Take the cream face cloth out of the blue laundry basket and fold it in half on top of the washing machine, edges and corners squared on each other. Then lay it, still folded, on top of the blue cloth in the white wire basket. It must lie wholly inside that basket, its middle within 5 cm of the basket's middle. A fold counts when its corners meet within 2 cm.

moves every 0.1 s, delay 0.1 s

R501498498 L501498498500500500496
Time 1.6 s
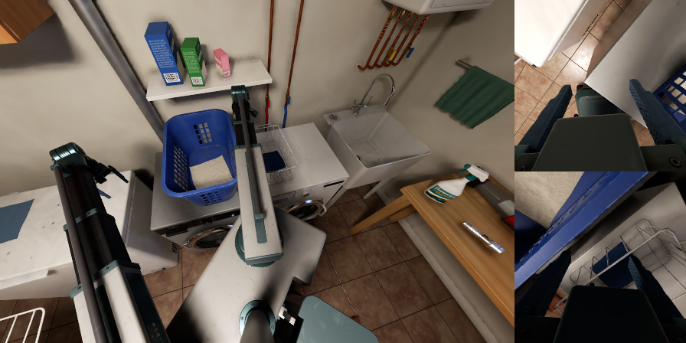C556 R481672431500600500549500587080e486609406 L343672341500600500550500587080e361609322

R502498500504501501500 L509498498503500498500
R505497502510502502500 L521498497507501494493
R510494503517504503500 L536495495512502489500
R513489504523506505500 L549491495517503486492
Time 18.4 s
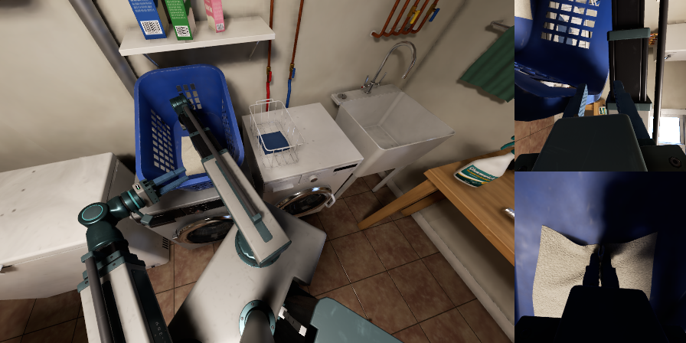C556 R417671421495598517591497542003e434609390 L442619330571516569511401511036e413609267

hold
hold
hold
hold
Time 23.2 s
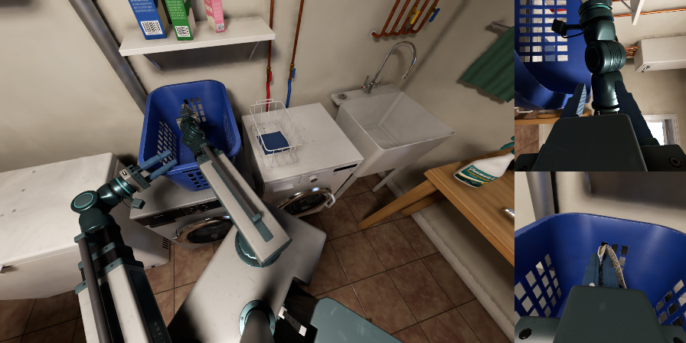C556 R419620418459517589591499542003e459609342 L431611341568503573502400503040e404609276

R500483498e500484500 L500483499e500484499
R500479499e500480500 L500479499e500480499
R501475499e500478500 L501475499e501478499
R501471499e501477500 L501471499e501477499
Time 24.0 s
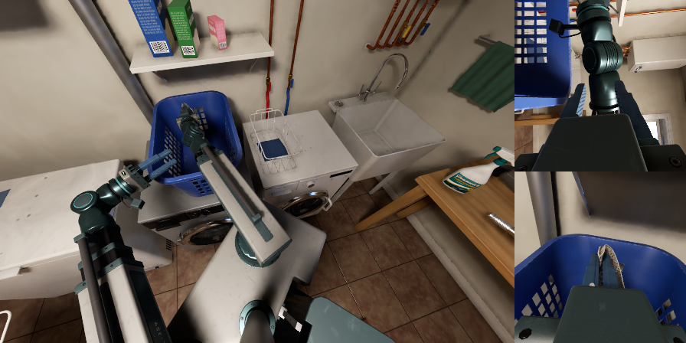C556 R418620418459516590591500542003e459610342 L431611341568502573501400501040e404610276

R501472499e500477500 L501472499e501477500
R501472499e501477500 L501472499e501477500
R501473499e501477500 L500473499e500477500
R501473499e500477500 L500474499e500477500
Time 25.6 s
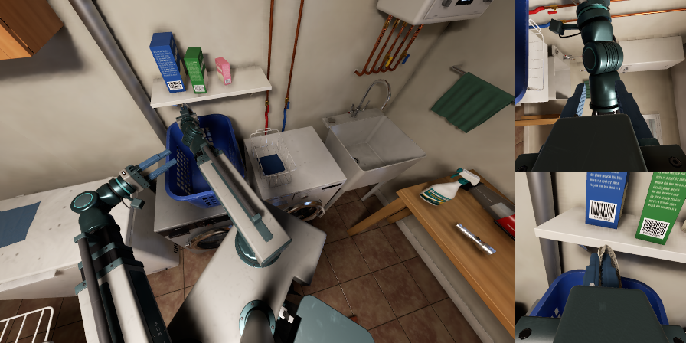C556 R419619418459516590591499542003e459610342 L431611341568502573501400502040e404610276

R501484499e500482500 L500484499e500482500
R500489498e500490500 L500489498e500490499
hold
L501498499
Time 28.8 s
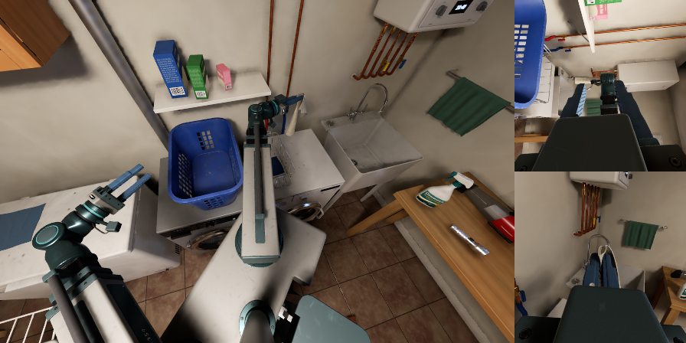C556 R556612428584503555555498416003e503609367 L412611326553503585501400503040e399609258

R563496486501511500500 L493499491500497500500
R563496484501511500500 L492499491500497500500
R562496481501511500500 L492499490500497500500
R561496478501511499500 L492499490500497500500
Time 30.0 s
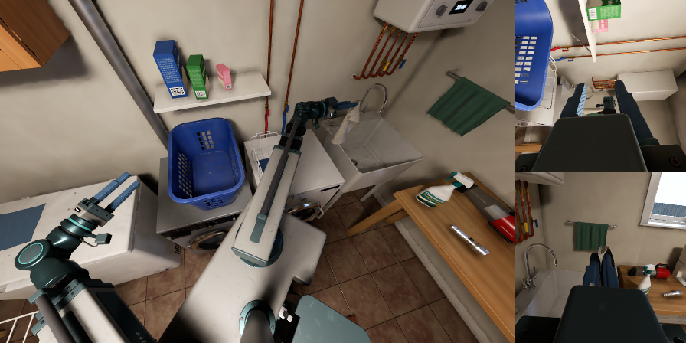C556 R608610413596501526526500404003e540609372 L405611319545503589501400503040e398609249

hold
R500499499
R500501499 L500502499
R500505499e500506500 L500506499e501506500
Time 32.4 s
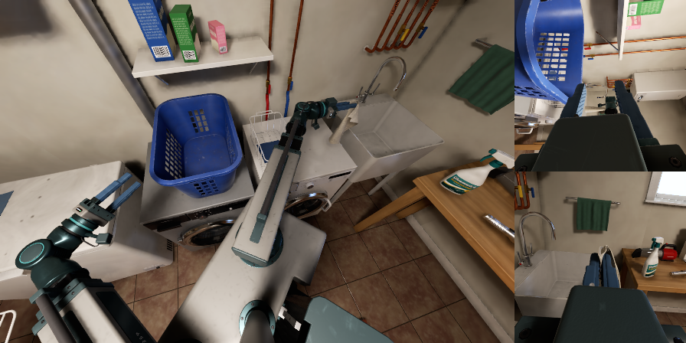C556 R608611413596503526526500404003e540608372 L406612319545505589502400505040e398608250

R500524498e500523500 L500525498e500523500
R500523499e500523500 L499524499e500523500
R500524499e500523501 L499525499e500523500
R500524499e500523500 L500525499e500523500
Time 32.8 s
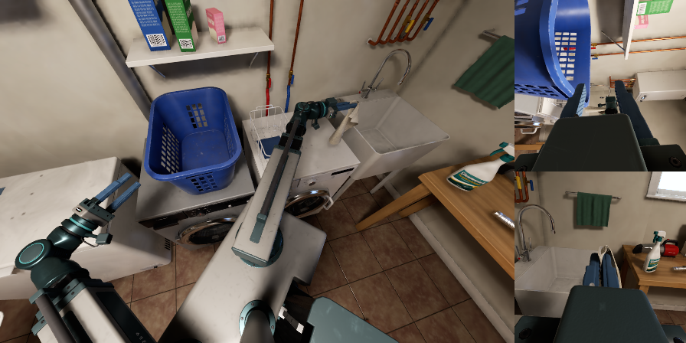C556 R608611413596502526526500404003e540608372 L405612319545505589502400505040e398608249

R500524499e500523500 L500525499e500523500
R500524499e500523500 L500524499e500523500
R499524499e500523500 L500524499e500523500
R499524499e500523500 L500524499e500523500
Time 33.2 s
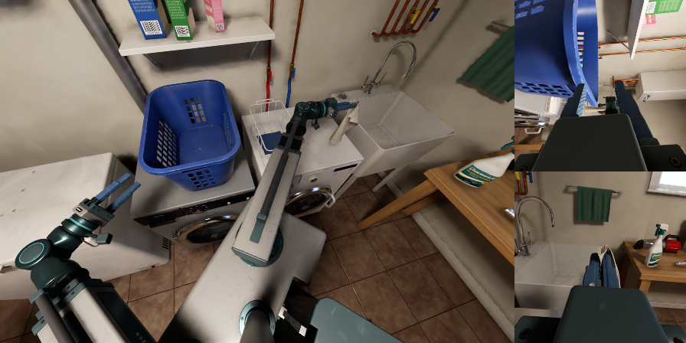C556 R608611413596502526526500404003e540608372 L406612319545505589502400505040e398608249

R500524499e500523500 L500525499e500523500
R500524499e500523500 L500525499e500523500
R500523499e500523500 L500524499e500523500
R500520499e500523500 L500521499e500523500
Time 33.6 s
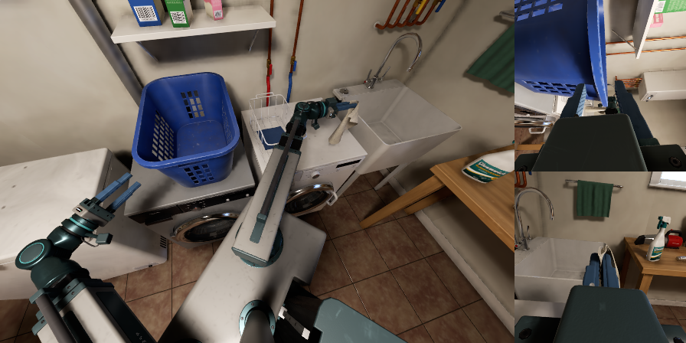C556 R608611413596503526526500404003e540608372 L406613319545505589502400505040e398608250

R500517499e500522500 L500517499e500522500
R500513499e500517500 L500513499e500517500
R500508498e500510500 L499509499e500510500
R500503498e500505500 L499504499e500505500
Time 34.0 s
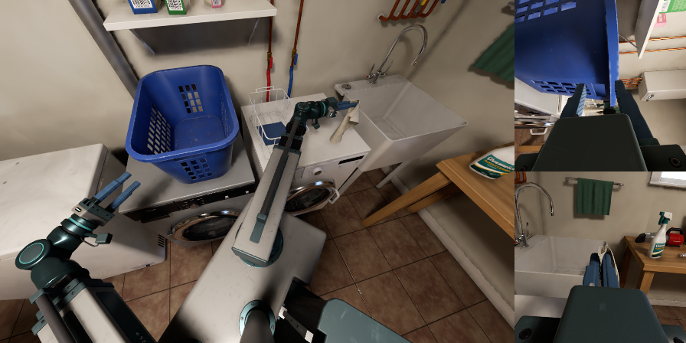C556 R608610413596501526526500404003e540609372 L406611319545503589501400503040e398609250

hold
hold
hold
hold
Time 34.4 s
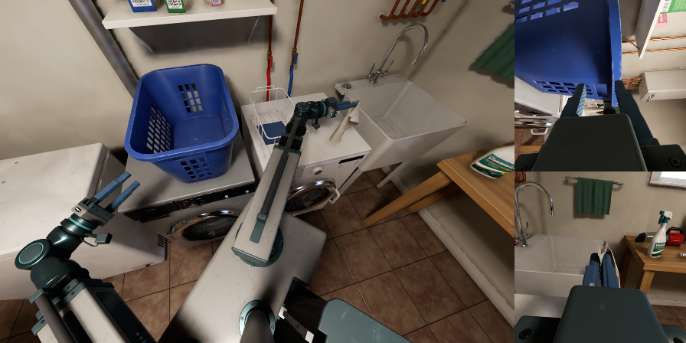C556 R608610413596501526526500404003e540609372 L405611319545503589501400503040e398609250

R498504502500500502500
R496509506499500505500
R494508518
R492505529499500503500
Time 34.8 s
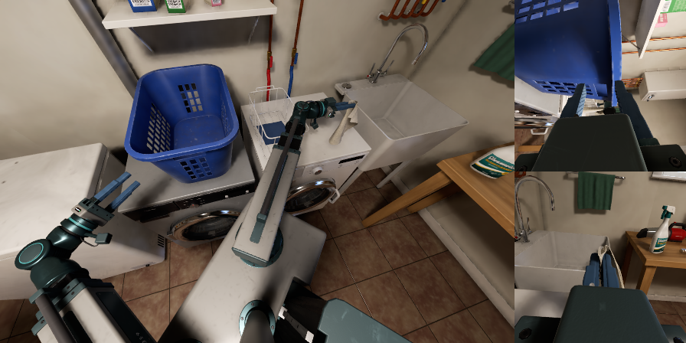C556 R607613415596505526526500404003e539609373 L405611319545503589501400503040e398609250

R491505535500500503500 L500499499
R491507535499500504500
R492509535499500505500
R491512535499500506500
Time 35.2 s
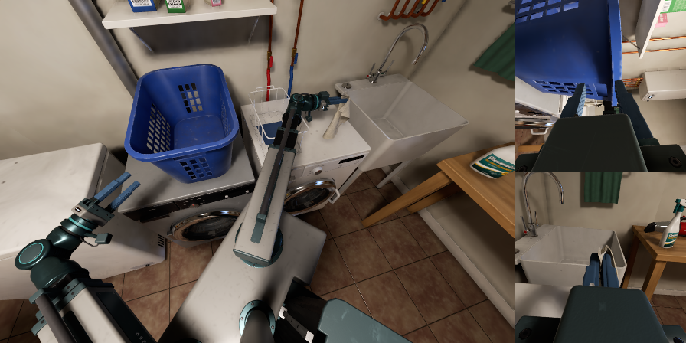C556 R604616429596510526526500404003e537609386 L405611319545503589501400503040e398609250

R492515533498500507500
R493517532497500509500
R494522529497500511500
R495525527496500512500
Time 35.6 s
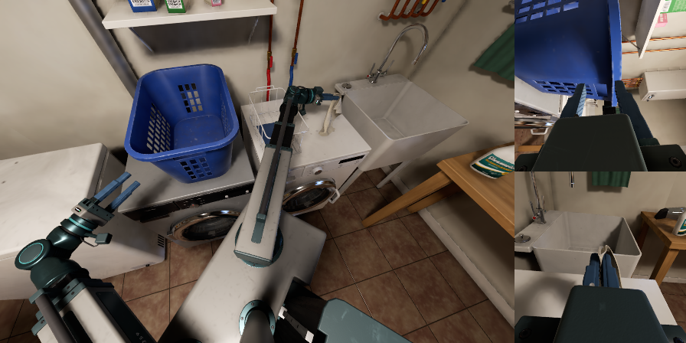C556 R601623443594521525526500403003e536609401 L405611319545503589501400503040e398609249

R495525523493499511500
R495522519490497509500
R496518514486495506500
R497514510483493504500
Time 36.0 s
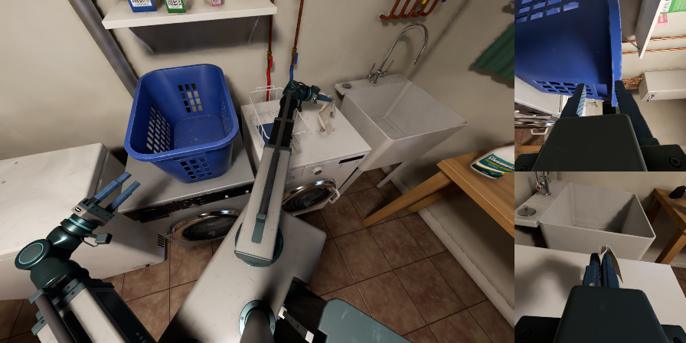C556 R598633453590537524529492405003e537609412 L405611319545503589501400503040e398609249

R497512509482492503500
R497512509482492502500
R497511509482491502500
R497511509482491502500
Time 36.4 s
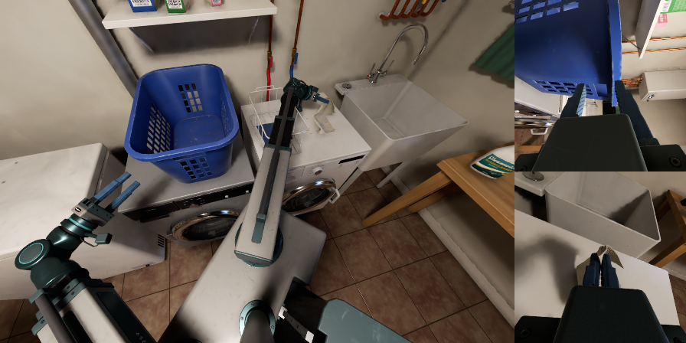C556 R597639457586546523540470413003e538609417 L405611319545503589501400503040e398609249

R496511508482491503500
R493512509483490503500
R490511507483490503500
R488511506483490503500
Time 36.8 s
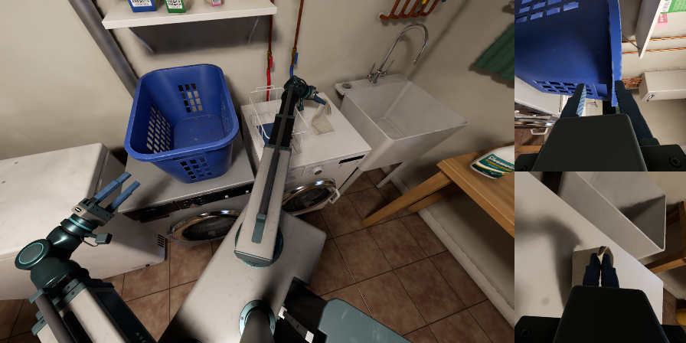C556 R595644461581555522552451430003e540609422 L405611319545503589501400503040e398609249

R488511507484489503500
R488511507484488504500
R488511506484488504500
R488511506485488504500
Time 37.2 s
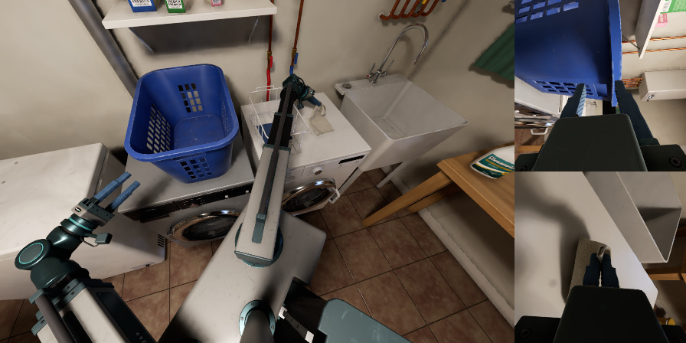C556 R590649465575563520564439453003e539609426 L405611319545503589501400503040e398609249

R489511507485488504500
R490511507485488504500
R490511507485487505500
R490511506486487505500
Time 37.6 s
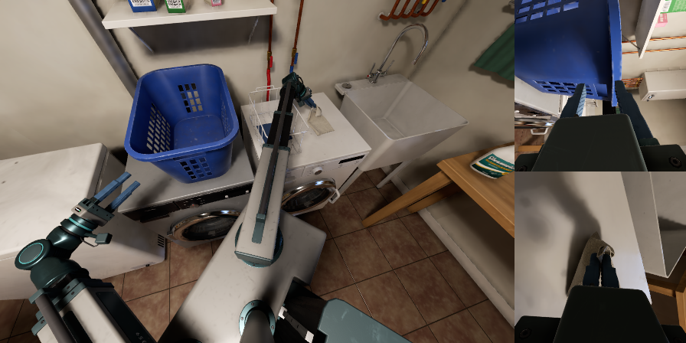C556 R585654468567572518574436479003e539609431 L405611319545503589501400503040e398609249

R490510506487486505500
R491510507487486506500
R492511507487486506500
R493511508488487508500
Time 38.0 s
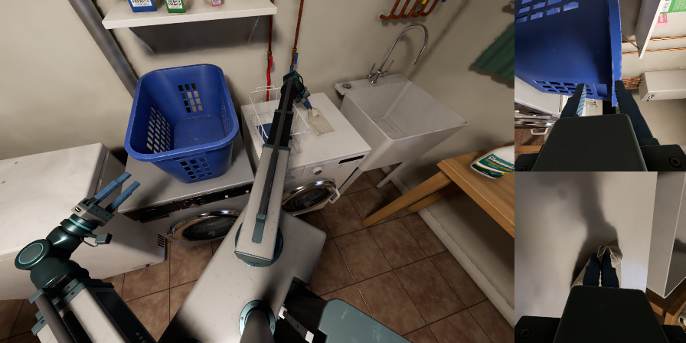C556 R581660471558580516580440507003e540609435 L405611319545503589501400503040e398609249

R492514510491491512500
R491516512493496515500
R488511512496498512500
R486504510499499506500
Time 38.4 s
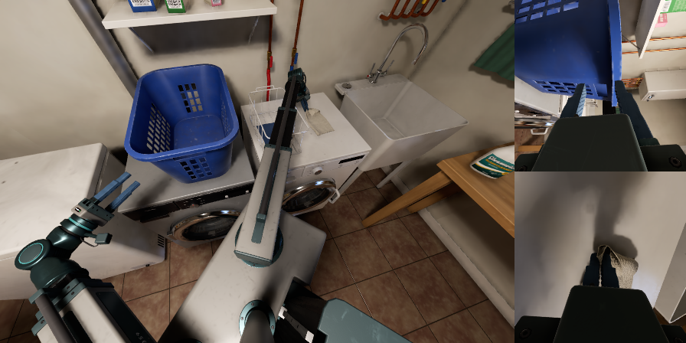C556 R578666476542590511587457523003e546609443 L405611319545503589501400503040e398609249

R490499505500500502500
R496498501
hold
hold
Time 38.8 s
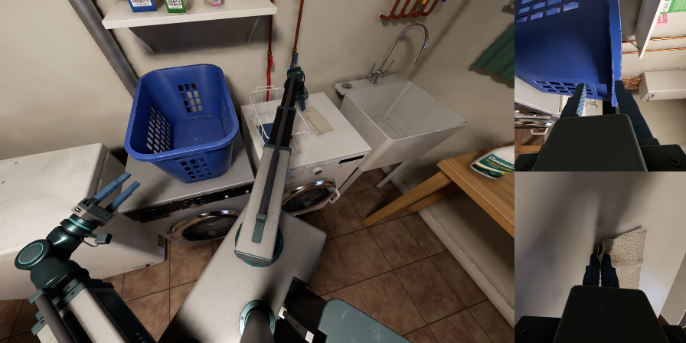C556 R574667478539591511588459524003e545609446 L405611319545503589501400503040e398609249

hold
hold
R499498499
hold
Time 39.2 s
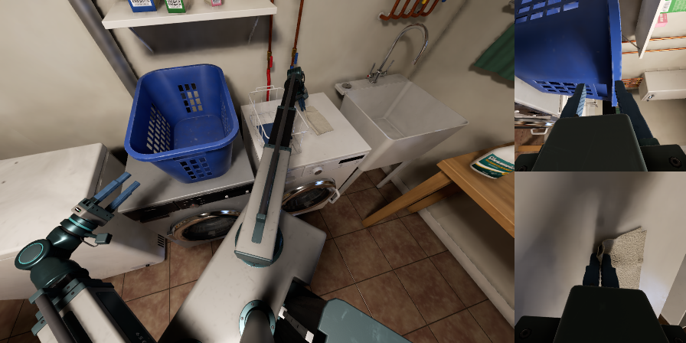C556 R574667478539591511588459524003e545609446 L405611319545503589501400503040e398609249

hold
hold
R500498499500500500523
hold
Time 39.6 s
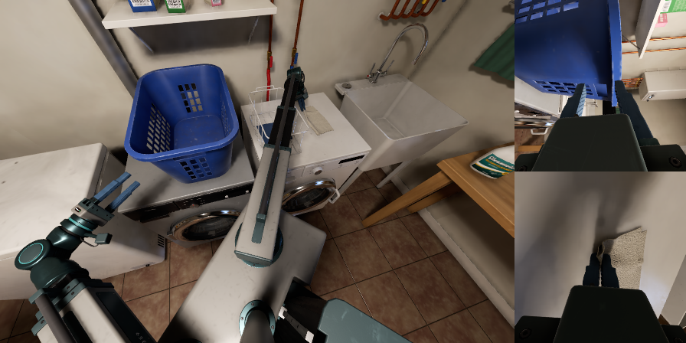C556 R574667478539591511588459524003e545609446 L405611319545503589501400503040e398609249

hold
hold
hold
hold
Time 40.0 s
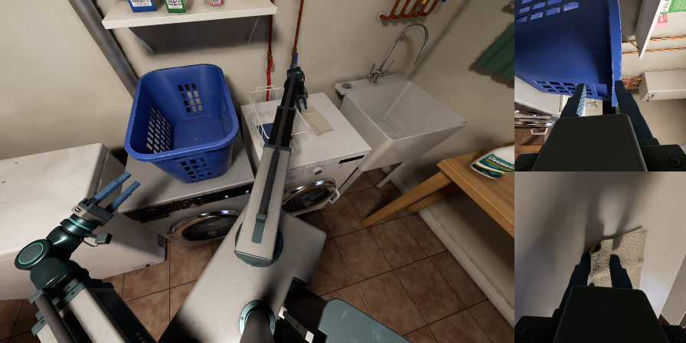C556 R574667478539591511588459524026e545609446 L405611319545503589501400503040e398609249

hold
hold
R500496499 L500497498
R500490499e500493500 L500492499e500493500
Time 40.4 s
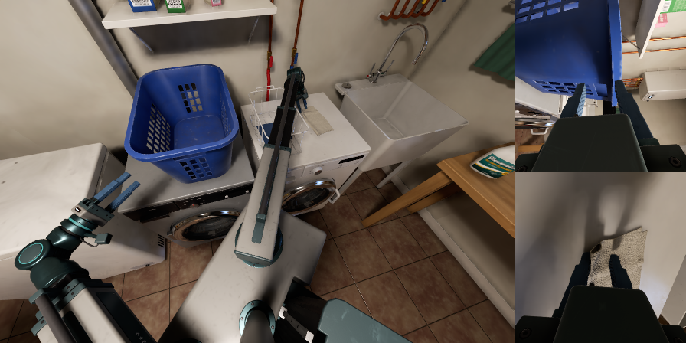C556 R574667478539591511588459524026e545609446 L405611319545503589501400503040e398609249

R500482499e500485500 L500484499e500485500
R500475499e498479500 L500476499e500479500
R500469499e497477499 L500470498e500477500
R500468499e496477499 L500470498e500477500
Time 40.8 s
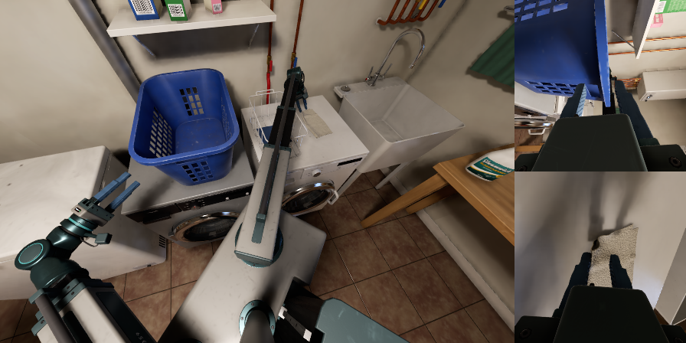C556 R574667478540591511588459524026e545610446 L405611319545503589501400503040e398610249

R500468499e497477499 L500471499e501477500
R501470499e499477500 L500473499499500501500e500477500
R500471499e500477500 L500474499e500477500
R500471499e500477500 L500475499e500477500
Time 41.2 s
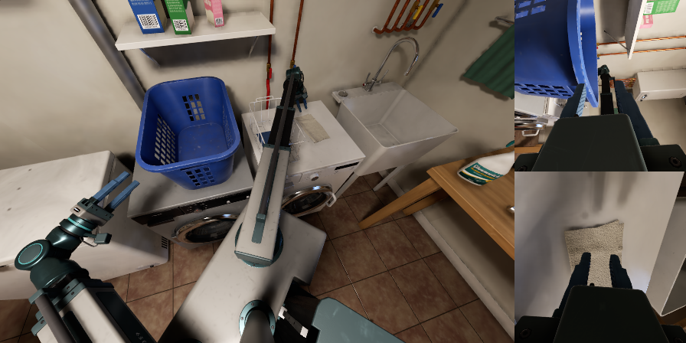C556 R574666478541591511587458524026e544610446 L405610319545502589501400502040e398610249

R500474499e502477501 L500477499e501477500
R500480499e503481501 L500484498e501481500
L500492498
hold
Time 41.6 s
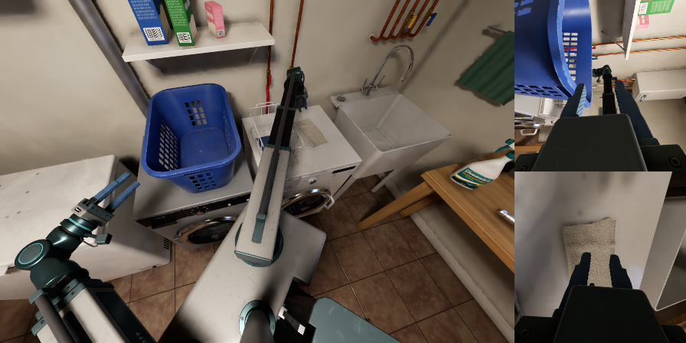C556 R574667478539591511588459524026e545610446 L405612319545504589501400503040e398610249

R500499499
hold
hold
R505499494502506502504
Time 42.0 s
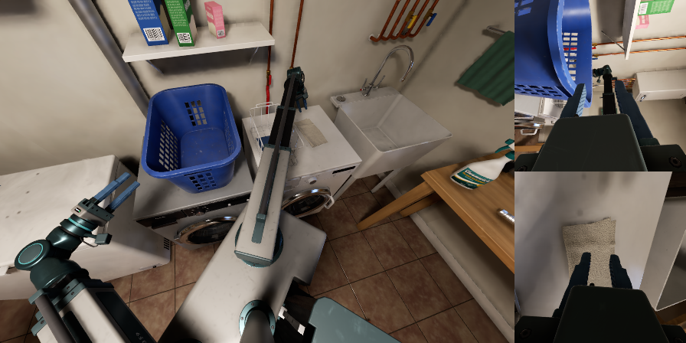C556 R574667478539591511588459524026e545609446 L405611319545503589501400503040e398609249

R510500488503512504510
R515502482505518506500
R518503478506523508516
R520503476506525508500
